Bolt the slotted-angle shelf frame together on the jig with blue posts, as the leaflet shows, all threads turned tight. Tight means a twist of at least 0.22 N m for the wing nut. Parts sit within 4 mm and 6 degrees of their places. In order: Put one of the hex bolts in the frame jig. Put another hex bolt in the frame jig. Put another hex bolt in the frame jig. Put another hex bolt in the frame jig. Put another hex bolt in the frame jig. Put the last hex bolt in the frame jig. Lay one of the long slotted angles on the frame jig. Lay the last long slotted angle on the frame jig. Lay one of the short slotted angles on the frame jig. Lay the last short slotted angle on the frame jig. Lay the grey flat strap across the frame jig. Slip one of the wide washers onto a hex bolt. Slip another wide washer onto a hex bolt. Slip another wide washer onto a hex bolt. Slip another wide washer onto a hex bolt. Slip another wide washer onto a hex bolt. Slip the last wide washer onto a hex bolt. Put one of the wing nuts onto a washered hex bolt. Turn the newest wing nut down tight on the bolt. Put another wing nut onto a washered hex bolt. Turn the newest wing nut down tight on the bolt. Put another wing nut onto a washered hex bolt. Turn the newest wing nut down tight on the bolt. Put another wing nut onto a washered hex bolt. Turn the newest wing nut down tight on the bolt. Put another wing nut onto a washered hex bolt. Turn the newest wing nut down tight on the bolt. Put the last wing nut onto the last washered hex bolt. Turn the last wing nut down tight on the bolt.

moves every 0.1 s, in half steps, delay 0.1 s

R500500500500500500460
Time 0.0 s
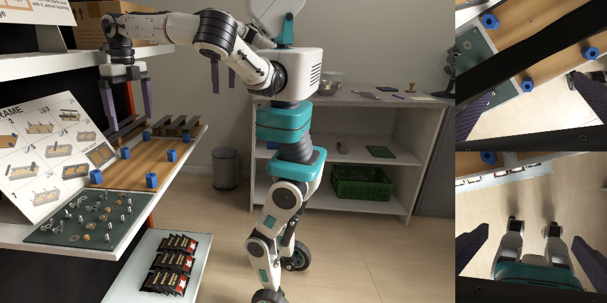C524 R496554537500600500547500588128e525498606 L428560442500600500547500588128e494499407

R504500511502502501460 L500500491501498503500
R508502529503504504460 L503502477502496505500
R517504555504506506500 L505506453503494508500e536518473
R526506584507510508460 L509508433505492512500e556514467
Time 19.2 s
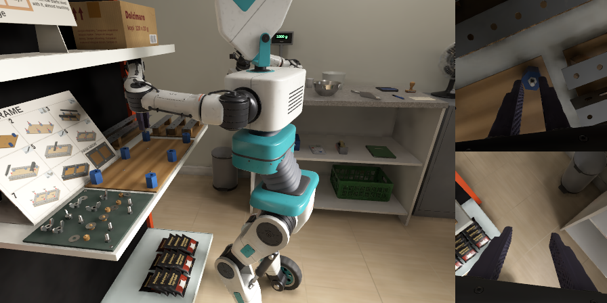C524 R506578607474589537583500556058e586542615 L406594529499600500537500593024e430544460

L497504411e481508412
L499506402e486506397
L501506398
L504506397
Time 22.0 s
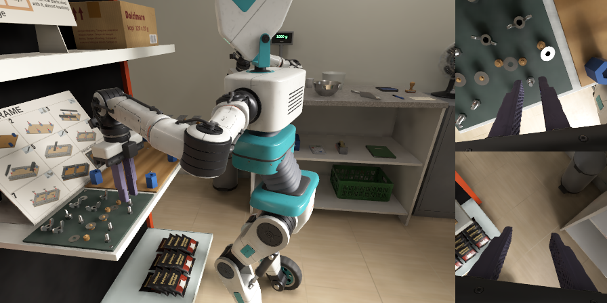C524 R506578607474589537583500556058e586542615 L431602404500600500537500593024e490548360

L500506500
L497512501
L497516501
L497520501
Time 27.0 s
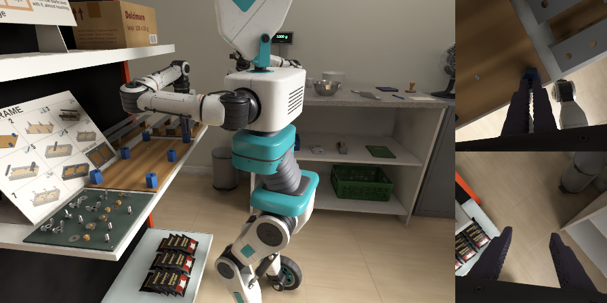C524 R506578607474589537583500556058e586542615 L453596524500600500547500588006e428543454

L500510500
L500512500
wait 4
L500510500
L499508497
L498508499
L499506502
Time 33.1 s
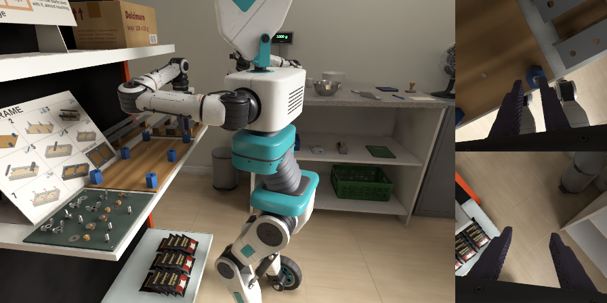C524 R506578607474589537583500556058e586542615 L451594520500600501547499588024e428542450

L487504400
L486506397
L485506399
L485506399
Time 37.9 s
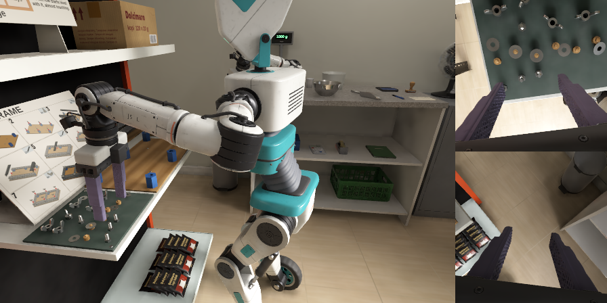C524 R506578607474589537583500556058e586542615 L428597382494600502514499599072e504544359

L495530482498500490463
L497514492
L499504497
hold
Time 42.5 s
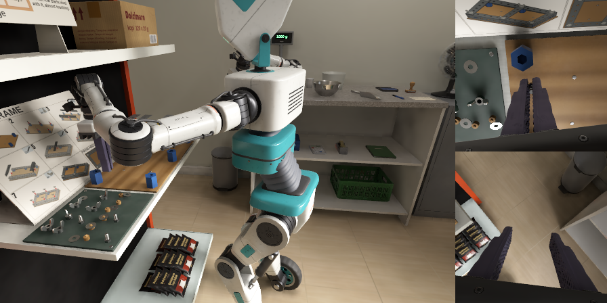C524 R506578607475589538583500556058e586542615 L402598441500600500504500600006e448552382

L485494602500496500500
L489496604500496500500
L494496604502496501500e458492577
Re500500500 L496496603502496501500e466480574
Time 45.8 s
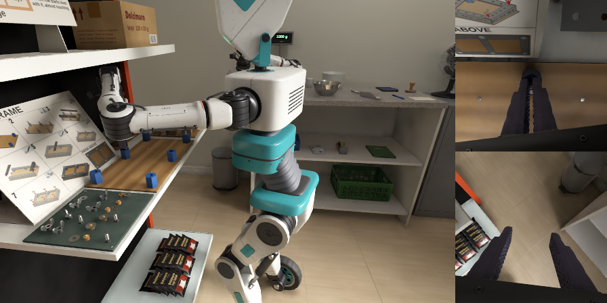C524 R506578607474589537583500556058e586542615 L399597483500600500498500600006e428551417

hold
L497508501
L499508502
hold
L501508503
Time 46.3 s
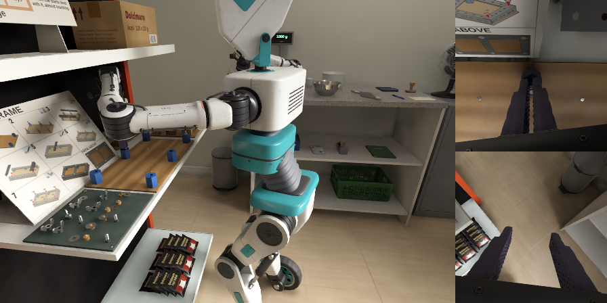C524 R506578607474589537583500556058e586542615 L399597483500600500498500600006e428551418

hold
L504508502
hold
L503506499
L504508497
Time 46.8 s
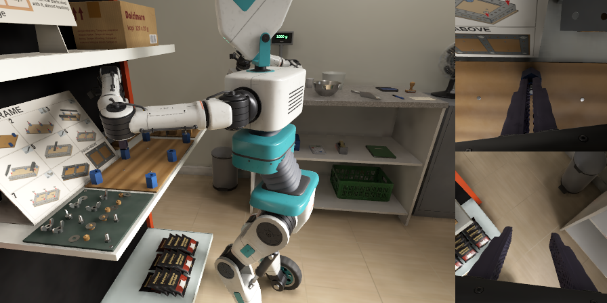C524 R506578607474589537583500556058e586542615 L399597484500600500498500600006e428551417

L502508496
L500508496
L499508493
L496508494
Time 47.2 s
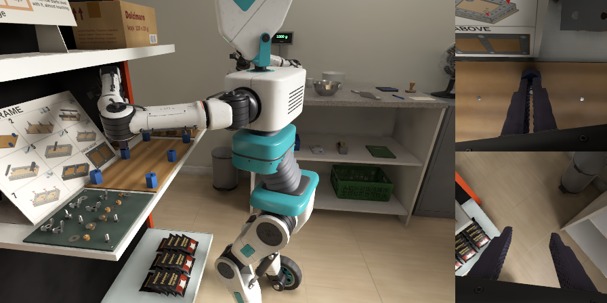C524 R506578607474589537583500556058e586542615 L399597484500600501498499600006e428551417

L496508494
L494508495
L494508499
L494508499
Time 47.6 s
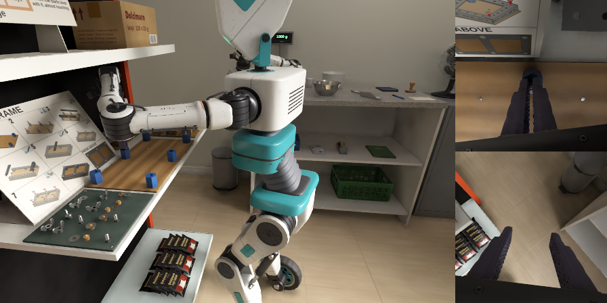C524 R506578607474589537583500556058e586542615 L399597483501600501498499600006e428551417

L493508501
L495508502
L498508504
hold
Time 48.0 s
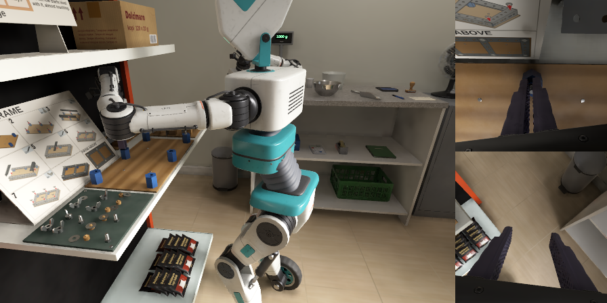C524 R506578607474589537583500556058e586542615 L398598484501600501498499600006e428551418

L500506500
L498508499
hold
L498510499
hold
hold
L500508500
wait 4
L501508498
hold
L498508499
hold
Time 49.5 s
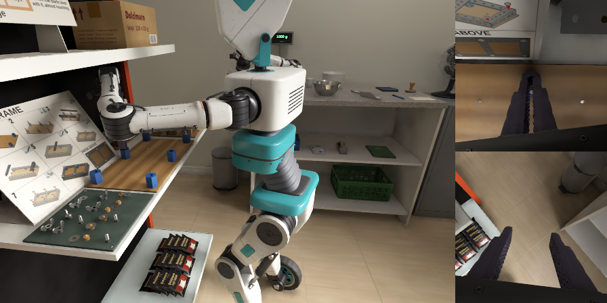C524 R506578607474589537583500556058e586542615 L398598484500600501498499600006e428551418

L497508501
L499508502
hold
L501508503
hold
L502508501
L504508502
L504508500
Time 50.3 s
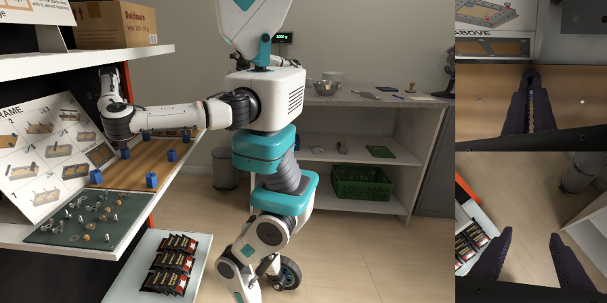C524 R506578607474589537583500556058e586542615 L398598484500600500498500600006e428551418

L503508499
L504508497
hold
L502508496
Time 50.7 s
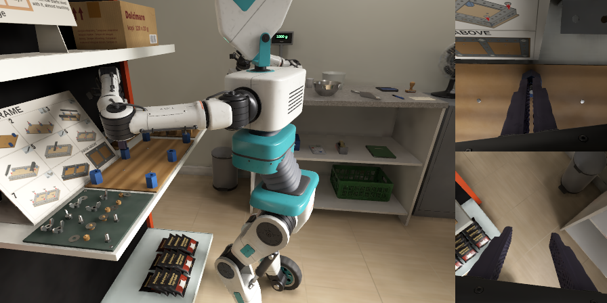C524 R506578607474589537583500556058e586542615 L398598484500600501498499600006e428551417

L500508496
hold
L498510495
L495510496
L495508497
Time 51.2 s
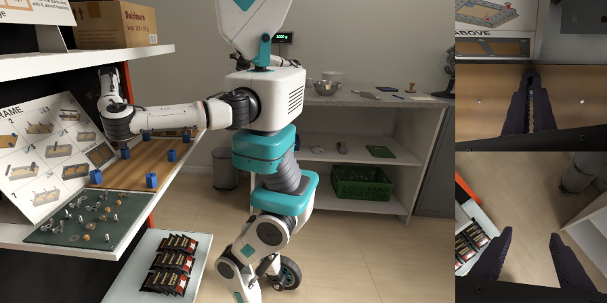C524 R506578607474589537583500556058e586542615 L398598484500600501498499600006e428551417

hold
L494510499
hold
L493508501
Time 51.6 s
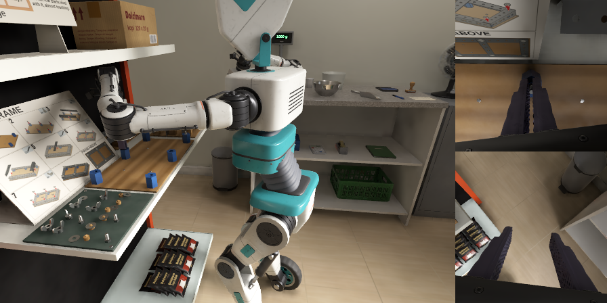C524 R506578607474589537583500556058e586542615 L398598484501600501498499600006e428551418

L494508504
hold
L495508506
L496508507
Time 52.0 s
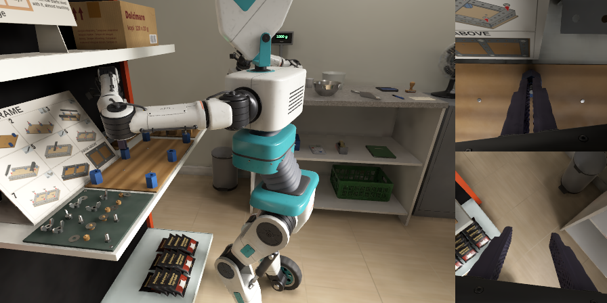C524 R506578607474589537583500556058e586542615 L398598484501600500498500600006e428551419

L499508506
hold
L500508509
L503506508
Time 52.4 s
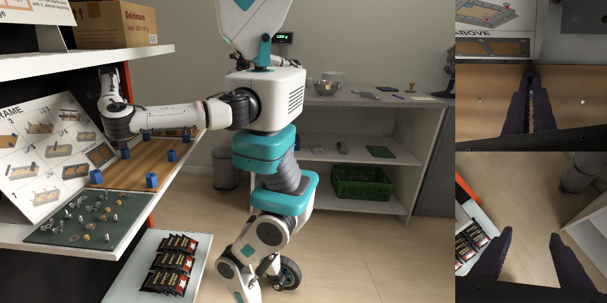C524 R506578607474589538583500556058e586542615 L398598484500600500498500600006e428551419

L505508507
L506506505
hold
L507508504
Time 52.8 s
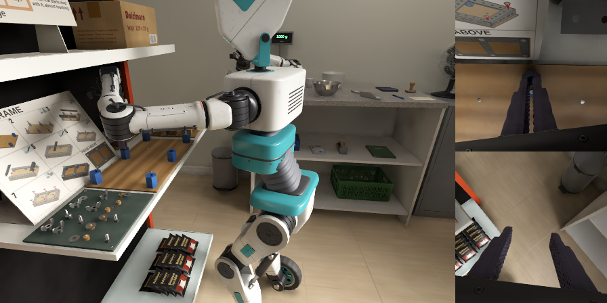C524 R506578607475589537583500556058e586542615 L398598484499600500498500600006e428551418

L510508503
L509508500
L510508498
L508508497
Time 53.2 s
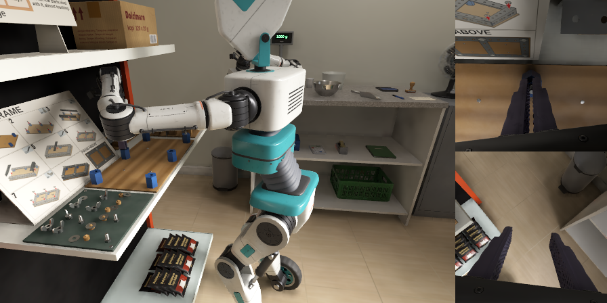C524 R506578607475589537583500556058e586542615 L398598484499600501498499600006e428551417

L507508495
hold
L506508492
L504508491
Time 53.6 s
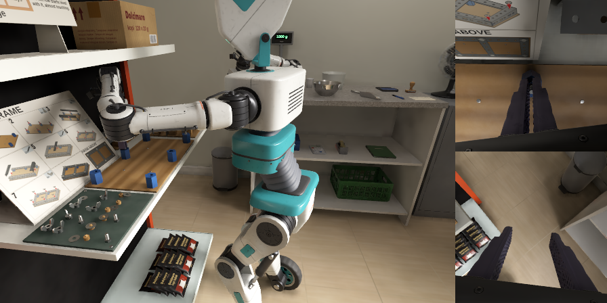C524 R506578607475589537583500556058e586542615 L398598484499600501498499600006e428551417

L501510489
hold
L498510490
L496510489
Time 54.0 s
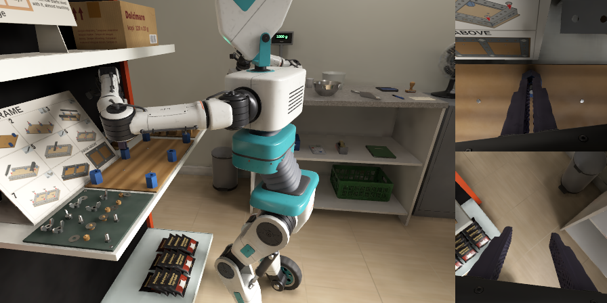C524 R506578607474589537583500556058e586542615 L398598484500600502498498600006e429551417

L494510490
L493510492
L491510491
L490510493
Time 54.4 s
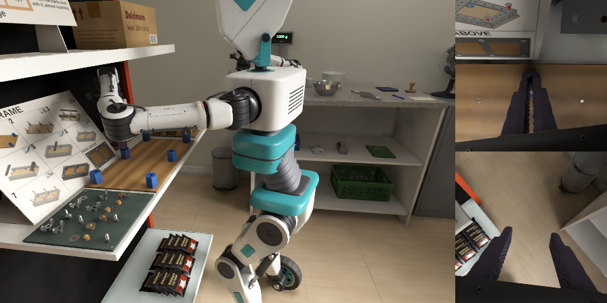C524 R506578607474589537583500556058e586542615 L398598484501600502498498600006e428551417

L488510496
hold
L492508498
L494508499
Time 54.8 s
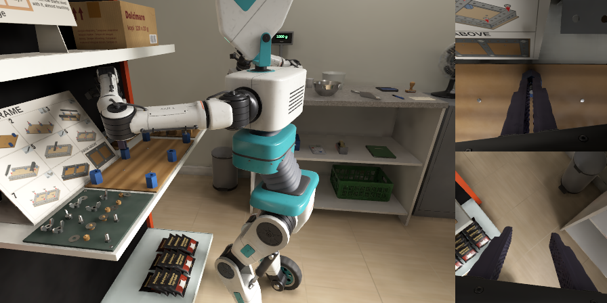C524 R506578607474589537583500556058e586542615 L398598484502600501499499600006e428551418

L498508499
L500508500
L501508498
L498508499
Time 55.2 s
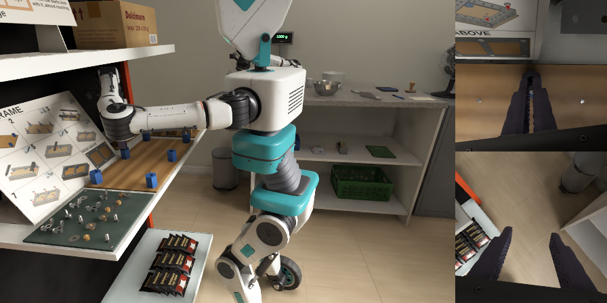C524 R506578607474589537583500556058e586542615 L398598484500600501498499600006e428551418

hold
L497508501
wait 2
L498508499
hold
L500508500
hold
L499508502
L503508504
hold
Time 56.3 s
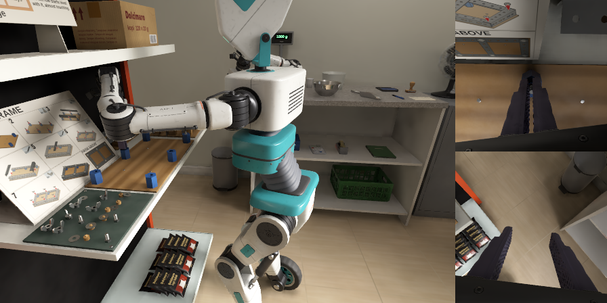C524 R506578607474589537583500556058e586542615 L398598484500600500498500600006e428551418

L505508504
L508508506
L511508505
hold
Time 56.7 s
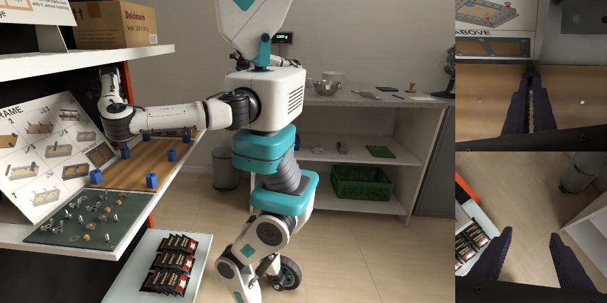C524 R506578607474589537583500556058e586542615 L398598484499600500498500600006e428551418

L500500500500500500500
hold
hold
hold
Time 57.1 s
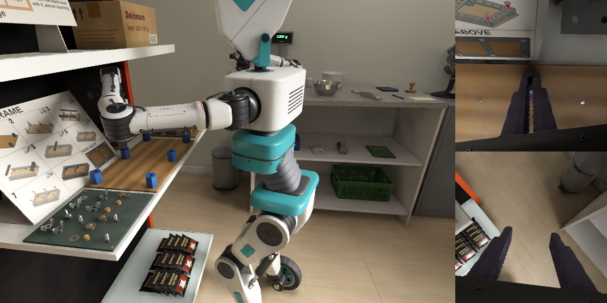C524 R506578607475589537583500556058e586542615 L398598484499600500498500600006e428551418

hold
L502500501500498500500
L500502500500486500500e499490497
L500504500500474500500
L500504500500470500500e499492497
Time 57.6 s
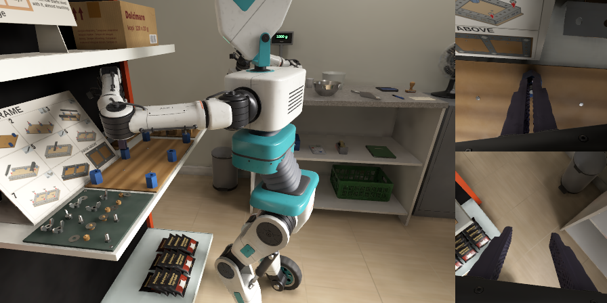C524 R506578607474589537583500556058e586542615 L398598484499600500490500600006e428550418

L499504502500474500500
L501504503500496500500
L501504503500522500500
L501504503501536498500
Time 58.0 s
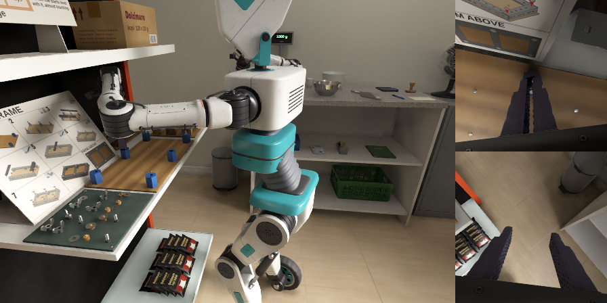C524 R506578607475589537583500556058e586541615 L398598483498600499481500598006e428549418

L501504503501538498500
L499504502500538500500
L500504500500538500500
L500500500500530500500
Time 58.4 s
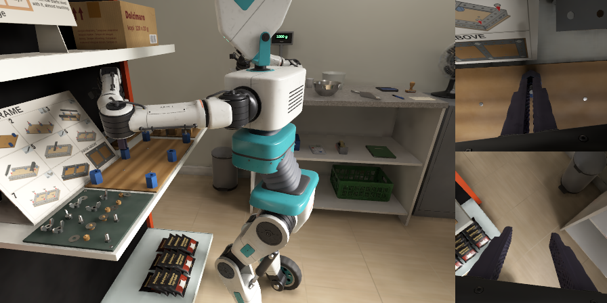C524 R506578607475589537583500556058e586541615 L398598484499600500509500600006e428550418

L500498500500516500500
L500500500500494500500
L500500500500474500500
Re500502500 L500500500500468500500e501494498
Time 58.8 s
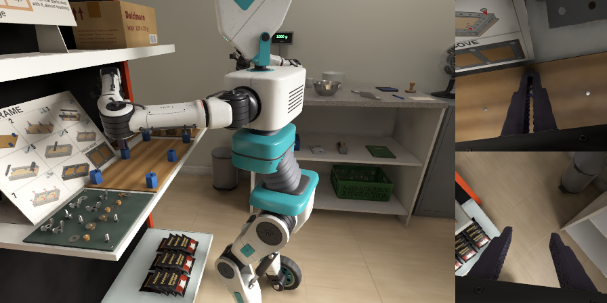C524 R506578607474589537583500556058e586541615 L398598484499600500513500599006e428550418

L500500500500474500500
L500500500500486500500
L500502500
L500502500500498500500
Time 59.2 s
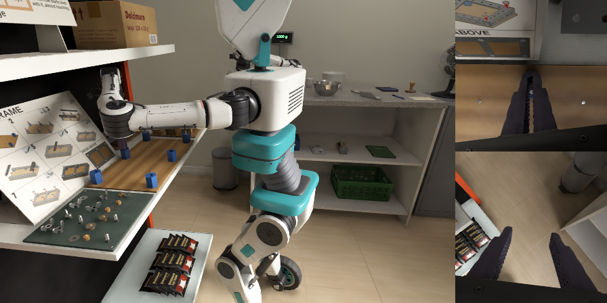C524 R506578607475589537583500556058e586542615 L398598484499600500498500600006e428549417

L500504500
hold
hold
L500500500
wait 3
L500500500500500500518
hold
hold
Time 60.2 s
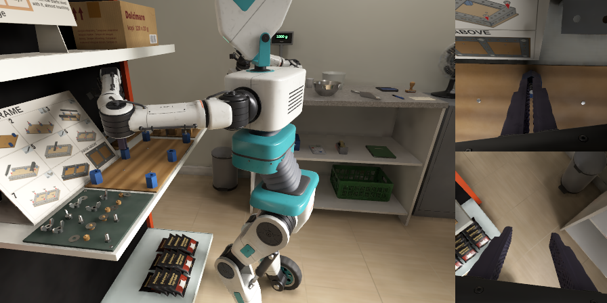C524 R506578607475589537583500556058e586542615 L398598484499600500497500600006e428549417

hold
hold
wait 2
L500496500
L500490500
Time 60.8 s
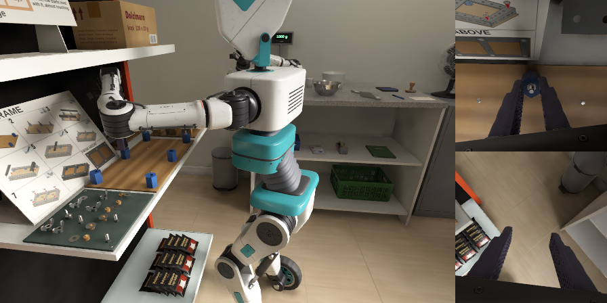C524 R506578607474589537583500556058e586542615 L398598484499600500497500600024e428549417

L500482500
L500478500
L500482500
L500490500
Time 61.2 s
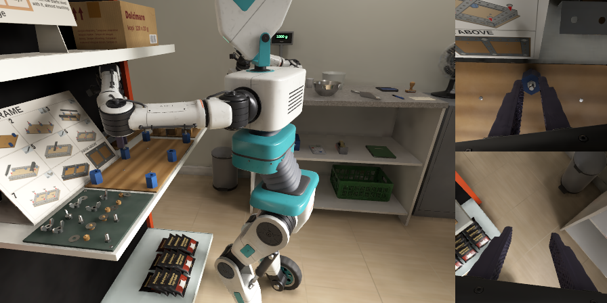C524 R506578607474589537583500556058e586542615 L398595484499600500497500600024e428548418

hold
hold
L502500483
L503500462
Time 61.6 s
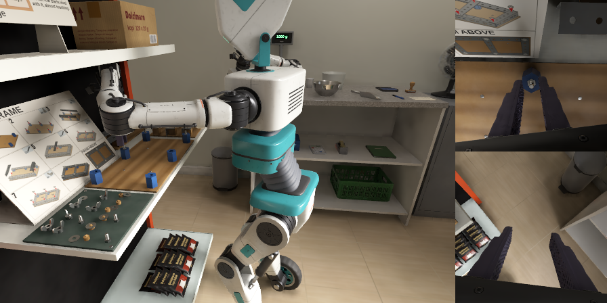C524 R506578607475589537583500556058e586542615 L398593484499600500497500600024e428547418

L506502434
L508506411
L508508397500500500500
L509508395
